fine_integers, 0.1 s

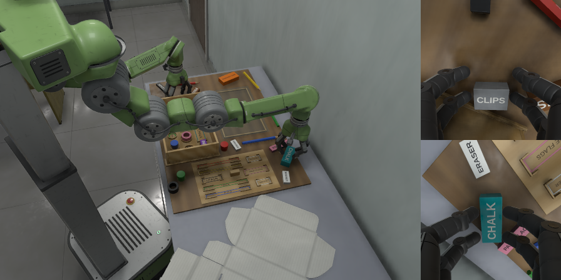R 570 -495 72, 0 0 -100, -35 94 0, 28, tips 19 -22 146, 18 22 147, -18 22 146, -18 -22 146. L 500 70 26, 0 0 -100, 100 -5 0, 51, tips 19 33 146, 18 -34 146, -18 -34 147, -18 34 147. Base. Camera -163 -830 964, 46 48 -74, 72 -69 0
56961,-49485,7165,5550,-30874,-18,2810,1882,-2174,14633,1842,2236,14678,-1842,2213,14606,-1842,-2212,14642,50004,7028,2605,22749,21660,-56,5119,1856,3347,14630,1842,-3373,14643,-1842,-3409,14681,-1842,3382,14680,0,0,0

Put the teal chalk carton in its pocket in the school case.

56969,-49488,7163,5550,-30874,-17,2812,1882,-2181,14632,1842,2283,14606,-1842,2277,14590,-1842,-2261,14623,50009,7032,2624,22749,21656,-49,4303,1856,2947,14630,1842,-2873,14643,-1842,-2909,14681,-1842,2882,14680,0,0,0
